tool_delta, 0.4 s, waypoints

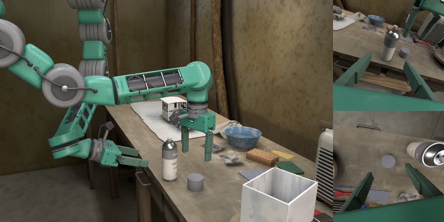R 93 380 888, 0 100 0, -68 0 73, 85. L -88 405 912, 86 35 38, 40 0 -91, 85. Base. Camera 502, 0 26 97, 100 0 0

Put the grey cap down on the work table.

R500500478500501500500 L500500500500500500500 B500500500
